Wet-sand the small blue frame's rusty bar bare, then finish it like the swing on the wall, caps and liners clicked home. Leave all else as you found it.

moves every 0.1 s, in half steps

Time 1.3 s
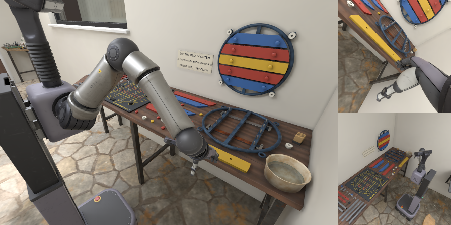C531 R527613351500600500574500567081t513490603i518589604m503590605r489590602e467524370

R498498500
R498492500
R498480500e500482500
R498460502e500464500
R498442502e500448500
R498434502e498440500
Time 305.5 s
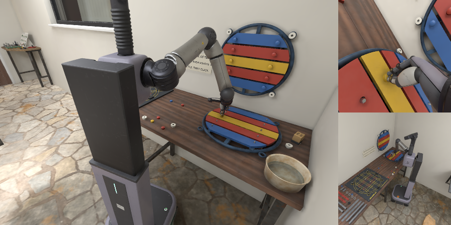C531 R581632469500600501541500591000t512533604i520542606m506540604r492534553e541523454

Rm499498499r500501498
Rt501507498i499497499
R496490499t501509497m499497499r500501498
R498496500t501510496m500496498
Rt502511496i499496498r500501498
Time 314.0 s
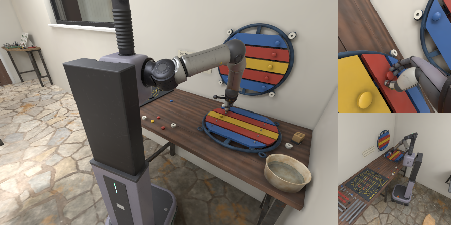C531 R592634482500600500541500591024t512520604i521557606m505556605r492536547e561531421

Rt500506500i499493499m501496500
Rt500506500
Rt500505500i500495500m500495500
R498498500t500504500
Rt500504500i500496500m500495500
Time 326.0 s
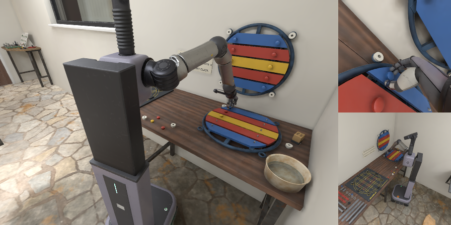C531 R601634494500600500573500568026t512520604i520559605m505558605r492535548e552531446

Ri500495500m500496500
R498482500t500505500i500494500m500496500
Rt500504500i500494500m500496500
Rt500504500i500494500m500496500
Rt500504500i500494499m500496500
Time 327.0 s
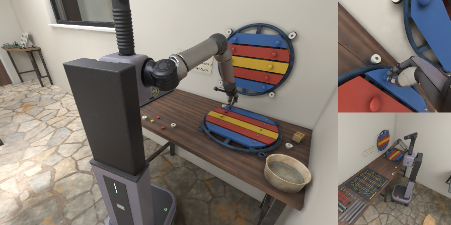C531 R601631494500600500573500568000t513533604i520543606m505546605r492534555e551528446

R498530498t500502500i499498500m499500500
R498546500t501505498i499496499m500498499r500500499
R498548498t501508497i499495498m500498499r500500498
R500540498r500500497
R500510498
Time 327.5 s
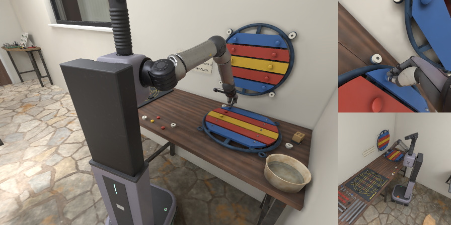C531 R601632494502600502573498568000t511534604i520540605m505542604r492534553e552531446

R500478498r500501498
R500470498
Rr500501499
Rt501507498i499498499r500500499
Rt502508497m499497499r500500499
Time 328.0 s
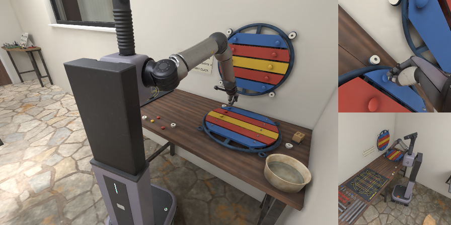C531 R601629494500600500573500568000t512536604i520540605m505543605r492535551e551527445

Rt502509497i498497499r500500498
Rt502510496i498496498m500496498r500501498
Rt502511496i498495498
Rt502511495i498494497m500495497r500501498
R487494498500496500500t502509496i499496498m499497498r500500499
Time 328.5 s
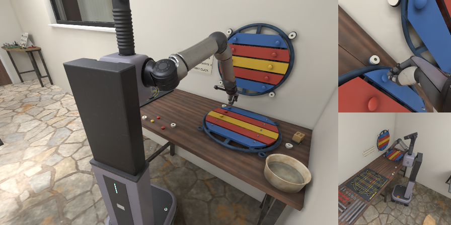C531 R601628494500600500573500568000t512537604i520541605m506542605r492536549e551527445

R473492497500486500500t501498500i500505501m500506500r500499502
R444492493500470500500t501485501i501516501m500515501r500498506
R404494490500454500500t500481501i501517500m500517501r500499507
R369496485500438500500t500484501i500514500
R344496484500428500500r500500502
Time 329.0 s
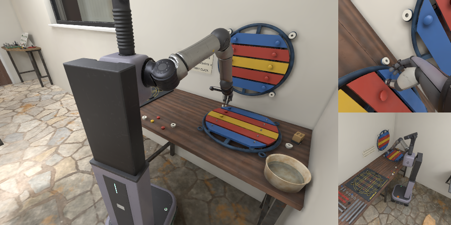C531 R589628492500600500557500582024t513521604i521557605m505559605r492534555e552522439

R332496484500422502500
R327496483500420502500
R325496484500420502500e504486469
R325498482502418502500
R324498484500418502500
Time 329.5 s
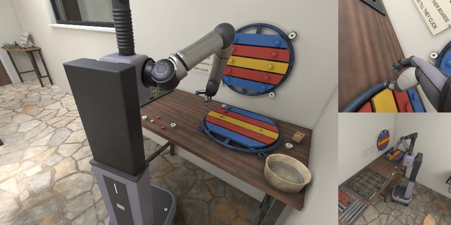C531 R556627489500600500508500600030t513518605i520560606m505561605r492534555e553518432

R323498482500418502500
R325498482500420500500
R325500482500420500500
R325500482500418500500
R325500482500418502500
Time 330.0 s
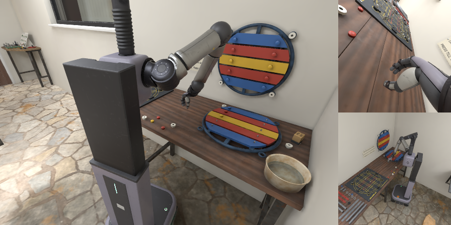C531 R522627486501600500454500589030t513518605i520560606m505561605r492534555e550517437

R327500481500420502500
R329500481500420502500
R339510481498426500500
R358526483498434500500
R391546487500450500500
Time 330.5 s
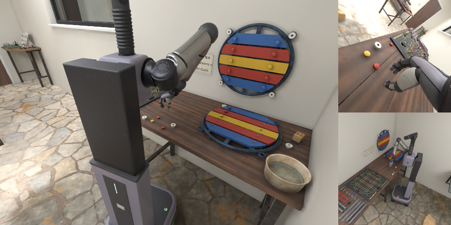C531 R490629482501600500416501554030t513518605i520560606m505561605r492534555e540519453

R431562491500468502500
R464558495
R485540497
hold
hold
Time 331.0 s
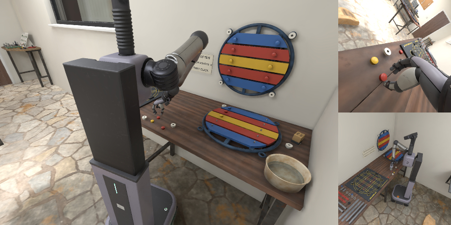C531 R482638481500600500409500541030t513518605i520560606m505561605r492534555e534527463

hold
hold
hold
hold
R500500500
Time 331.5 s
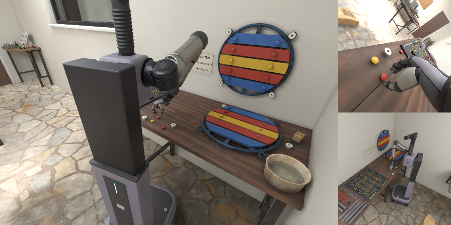C531 R482638481500600500409500541030t513518605i520560606m505561605r492534555e534528463

hold
hold
R500500500
hold
hold
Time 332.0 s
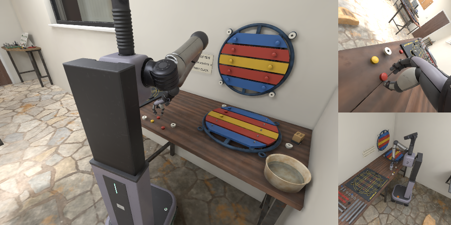C531 R482638481500600500409500541030t513518605i520560606m505561605r492534555e534528463

R495512497
R495524495
R495532495
R496532499t500505500i500495500m500496500
R496526499t500506500i500494500m500495500
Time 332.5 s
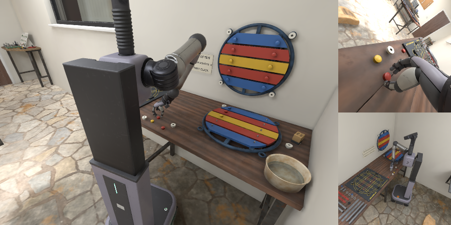C531 R481642481500600500409500541028t513519605i520559606m505560605r492534555e532531466

R498518498t500506500i500493500m500495500
R498510500t500503500i500498500
Rt500505499i499496499m500497499
R500502500t501509497i499495498m500496498r500500497
Rt501510497i499494498m500496498
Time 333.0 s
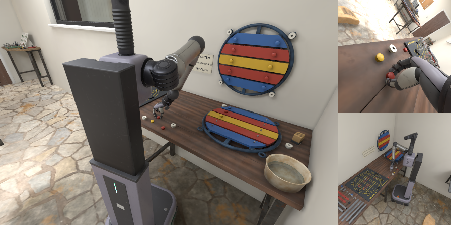C531 R481645481500600500409500541016t513525604i520553605m505554605r492534555e532533467

Rt501510497
R498500500t501510497i499494498m500496499r500500498
R498496500t501512497i499493498r500500498
R498486500m500495498r500500498
R500460500m500494498r500500498
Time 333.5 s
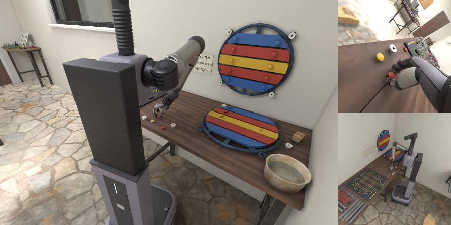C531 R481644481500600500409500541015t513526604i520553605m505554605r492534551e532533467

R508434500500504500500r500500498
R537422501500516500500
R573428500500530500500t501512496m500495498r500501498
R615450502500548500500
R647474499500560500500
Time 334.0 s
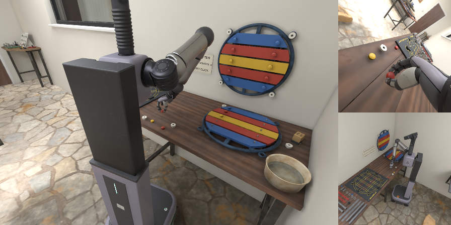C531 R491632481500600500415500553015t513526604i520553605m505554605r492535548e541522455

R666490494500570500500
R672496484500574500500r500501499
R669498470500580500500
R663498459500584500500
R659500446498586498500
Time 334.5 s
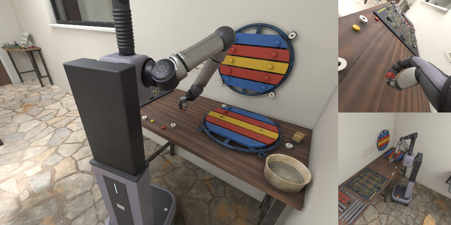C531 R524631478499600501452499587015t513526604i520553605m505554605r492536547e554520431

R659500438498588498500
R658498434498588498500
R660496434500590498500
R665494437500590498500
R668492440500588498500
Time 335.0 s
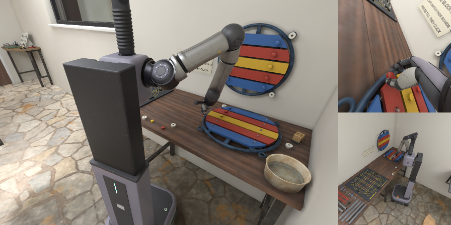C531 R555631466499600500510500600015t513526604i520553605m505554605r492536547e556518416

R673490447500588498500
R676488451500588498500
R679486456499588496500
R681484458497588496500
R680482460497588496500
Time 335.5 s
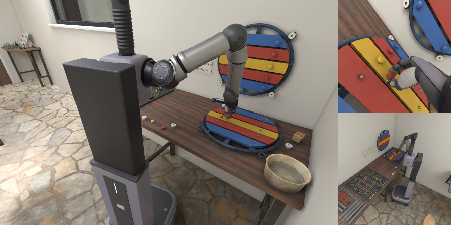C531 R586630456499600500559500581015t513526604i520553605m505554605r492536547e556518414

R680482462500588498500
R680482462500588498500
R677482465499586496500
R659482470499578496500
R634486477499566496500
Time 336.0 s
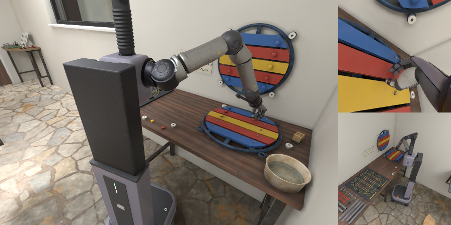C531 R624627447499600499596501528015t513526604i520553605m505554605r492536547e558525425

R587496489502544498500
R546508497
R517512503
hold
hold
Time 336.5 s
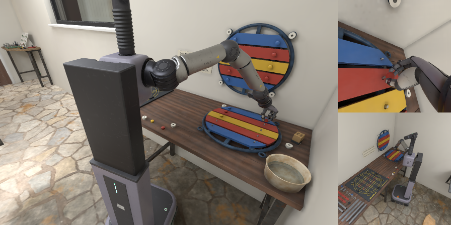C531 R636628445499600500600501509015t513526604i520553605m505554605r492536547e559533431

R498498502500500498500
hold
hold
R496508501
R495520503
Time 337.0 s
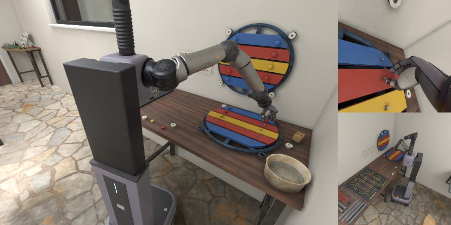C531 R636628445500600500600500509015t513526604i520553605m505554605r492536547e559534432

R496526503
R496524503
R498518500
R498514500
hold
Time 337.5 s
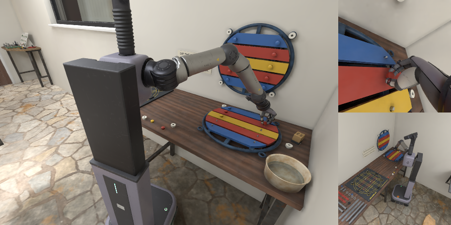C531 R636633446500600500600500509015t513526604i520553605m505554605r492536547e560537433

hold
hold
hold
hold
hold
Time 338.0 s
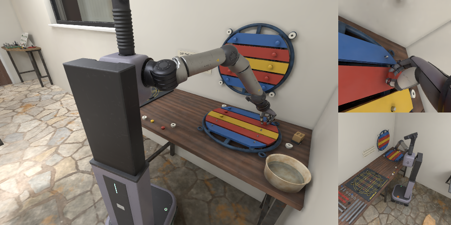C531 R636634446500600500600500509015t513526604i520552605m505553604r492536547e560538433

hold
R496498501
hold
hold
hold
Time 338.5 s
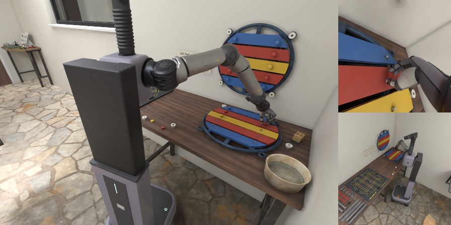C531 R636634446500600500600500509015t513526604i520553605m505554605r492536547e560538433

R498500500t500506498i499497499m500497499
R498502500t501500500i500499500m500499500
Rt500499500i500502500m500501500
Rt500498500i500503500m500503500
Rt500497500i500504500m500504500
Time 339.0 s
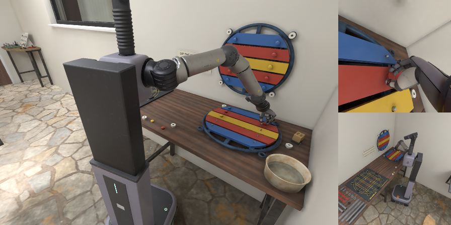C531 R636634446500600500600500509019t512524604i520554605m505555605r492536547e560538433

R498496500t500495500i500505500m500505500r500499502
R500480498i500504500m500503500r500499504
R499466496t500505500i500495500m500496500r500498508
R499468496t500505500i500495500m500496500
R498482498i500495500m500496500
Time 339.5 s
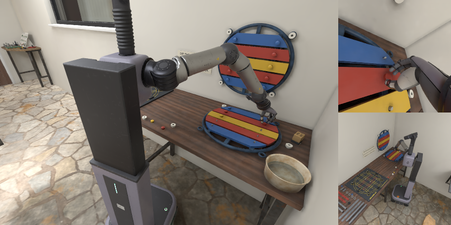C531 R636632446500600500600500509022t512522604i520556605m505557605r492534553e560535432

Rt500504500i500495500m500496500
Ri500495500m500496500
Rt500503500i500494500m500496500
Rt500503500i500494500m500496500
Rt500504500i500494500m500496500
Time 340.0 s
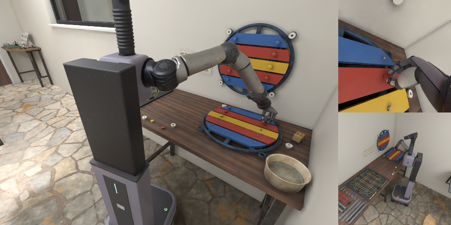C531 R636631446500600500600500509008t512528604i520547606m505551605r492534555e560535432

R498498500i500494499m500496500
R498502500t500504500m500496500
R498510500t500504500i499498500m500496500
R498532500t500504500m500495500
R498550498t500504500
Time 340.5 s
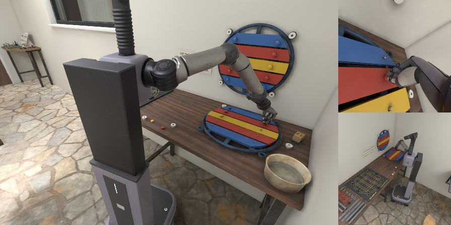C531 R636632446500600500600500510000t512532605i520542606m505543604r492534555e560536432

R495552497t501504499i500498499m500501500
R497544496t502508497i499496498m500501500r500500499
R499510496r500500498
R501476496
R499468496r500500498
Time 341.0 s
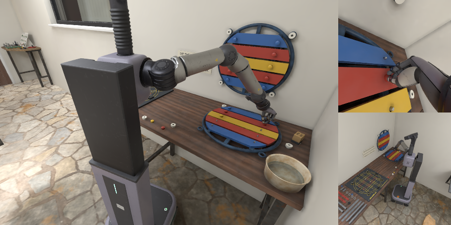C531 R636632446500600501600500510000t511533604i520544606m505542603r492534554e560537432

R499468496
Rt501506498m500499500r500501498
Rt501507498i499496499m500498499
Rt501508498r500501498
Rt502508497i499495498m500497499r500500498
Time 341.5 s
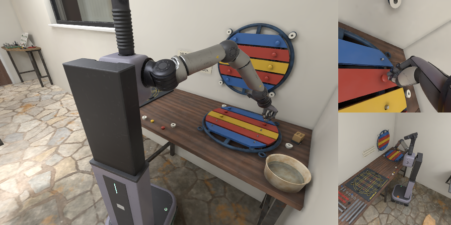C531 R636628446500600500600500509000t512536604i520541605m505543604r492535551e559533432

Rt502510496i498494497m500496498r500500498
Rt502511495m500495498r500501498
R489486506t501503499i499498499m500499500r500501498
R475470519t501501500i500499500
R449462541m499500500r500500501
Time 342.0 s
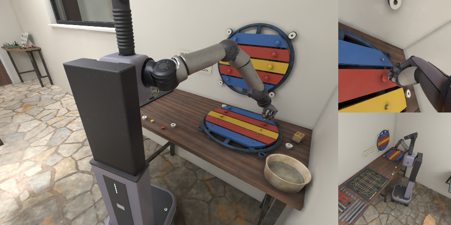C531 R635627446500600500600500509000t512536604i520542605m506543605r492536548e558532433

R416468568r500499502
R399482579m500499500
R403492576
R428498557r500500501
R458500533
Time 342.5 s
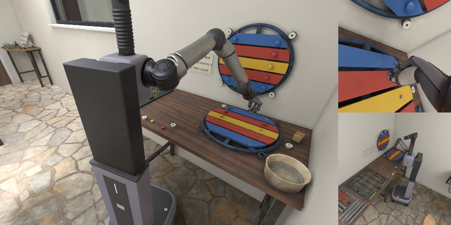C531 R619623460500600500600500509000t512535604i520541605m505543605r492535550e547523447

hold
hold
hold
hold
B499497500
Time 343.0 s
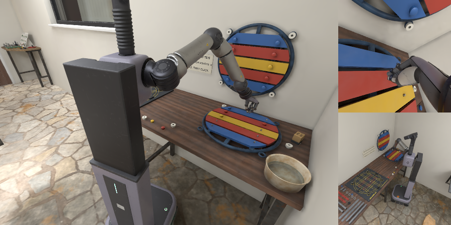C531 R617623462500600500600500509000t512535604i520541605m505543605r492535551e546523449

B497487500
B493473500
B489460499
B487450499
R503500493 B485443499
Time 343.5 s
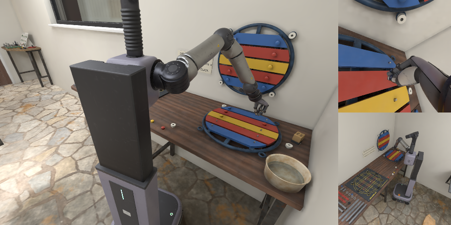C531 R629623451500600500600500509000t512535604i520541605m505543605r492535551e558523439

B484439499
B484440499
B486445499
B488453499
B491464499
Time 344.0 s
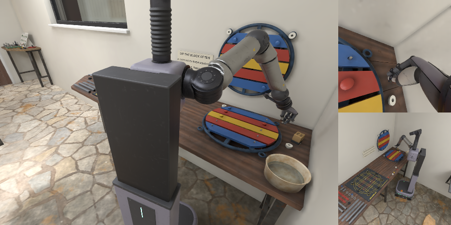C531 R654624431500600500600500509000t512535604i520541605m505543605r492535551e582523420

B494478500
B498491500
hold
hold
hold
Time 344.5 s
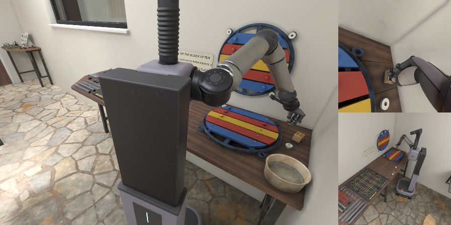C531 R657623428500600500600500509000t512535604i520541605m505543605r492535551e587523416

hold
hold
hold
hold
R488514472500484500500
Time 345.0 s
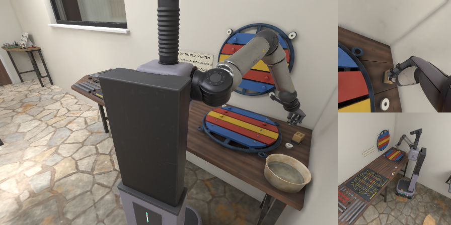C531 R658623428500600500600500509000t512535604i520541605m505543605r492535551e587523416

R480532443500468500500t500496501i501505501m500506501r500499502
R470550412500452500500t500484501i501516501m500517501r500499504
R466558403500444500500t500478500i500523500m500522500r500499504
R465554417500448500500t500481499i500520499r500500503
R469546439502458500500t500489499i499512499m500509499
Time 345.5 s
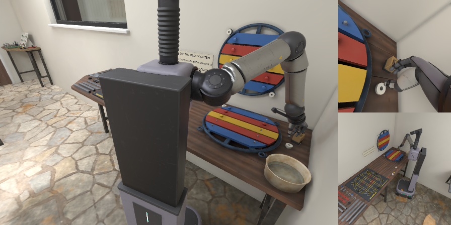C531 R654632413500600499593500536033t512517605i521562606m505563605r492534555e598523393

R481530467502472500500
R489516484
hold
hold
hold
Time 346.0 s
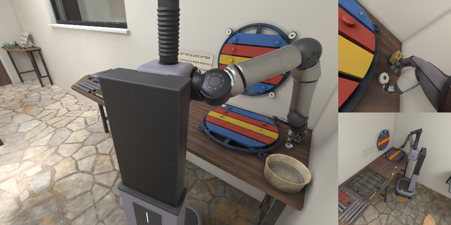C531 R651636409500600500588500547042t512512604i520567605m505566605r492534555e601526383

hold
R498510500
R498522500t500505500i500496500m500496500
R496530499t500512500i500489500m500489500
R498530500t501506500i500497500m500498500
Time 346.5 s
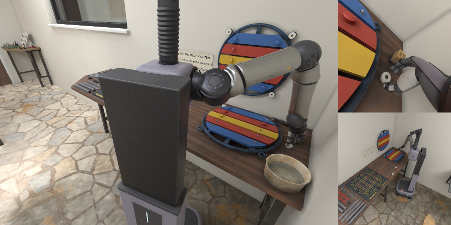C531 R651639408500600500588500547033t512516604i520562605m505562605r492534555e602528383

R498524500t500501500i500498500m500499500
R498518500t500503500i500496500m500496500
Rt500503500m500496500
R498504500m500495500
Rt501504499i499497499m500499499
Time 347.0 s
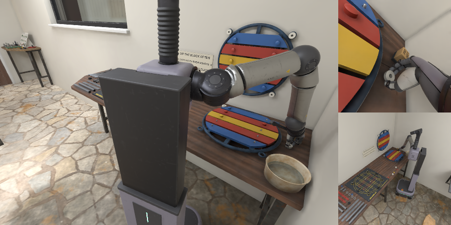C531 R651642408500600500588500547025t512520604i520558606m505558605r492534555e603531384

Rt501512497i499494498m500496498r500500498
Rt502519494i499491497m500493497
Ri499490497r500500497
R498494500t502518495m499492498
R498486502r500500498
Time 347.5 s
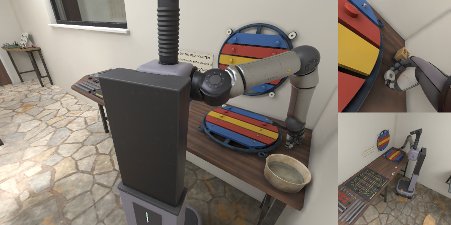C531 R651643408500600500588500547022t513522604i521557605m505557604r492534552e603531384

R500464510r500500498
R503442524498496500500r500500498
R511440557495482503500
R519452594491462508500i498490497r500500498
R528474631488446511500
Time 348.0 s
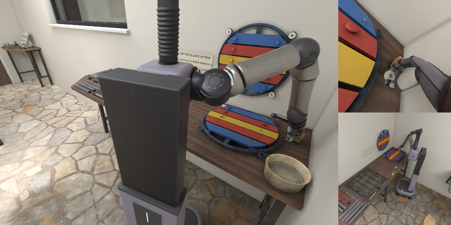C531 R652634416498600498584502554022t513522604i520557605m505557605r492534550e601526385

R534488650486438511500
R539492657486438511500r500501498e522600528
R541492655486440511500e513618565
R533494636490446510500
R523498616492454510500
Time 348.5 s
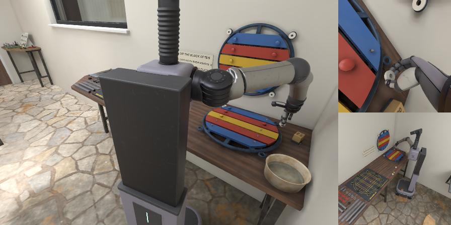C531 R660633445494599485555516582022t513522604i520557605m504557605r492535547e604544392

R513504587496466509500r500501499
R503512555
R497518525501490504500
R497514507
hold
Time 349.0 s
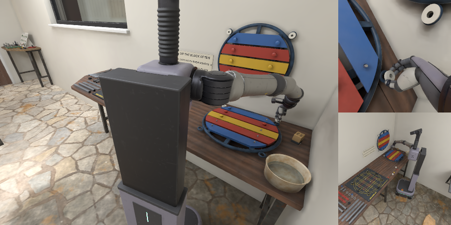C531 R662635456492598482541520589022t513522604i520557605m504557605r492536546e600561404

hold
hold
hold
R496502501
R496506503t501518495m501492497
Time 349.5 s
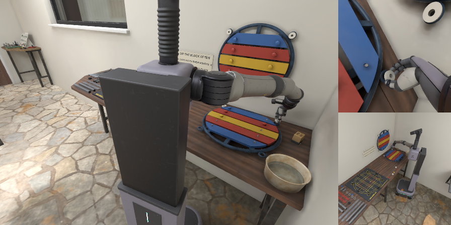C531 R662636456492598482541519589022t513522604i520557605m504557605r492536546e600562405

R496508503
R496508503
R498504502502500498500
R498502502505500497500
R500500498515500493500
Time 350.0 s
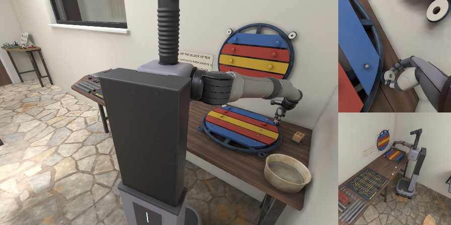C531 R662637457493598483541518589023t512522604i520557605m506557605r492536546e599564406

R497500495522500489500
R494502491526500489500
R492502491526500489500
R493500495519500492500
hold
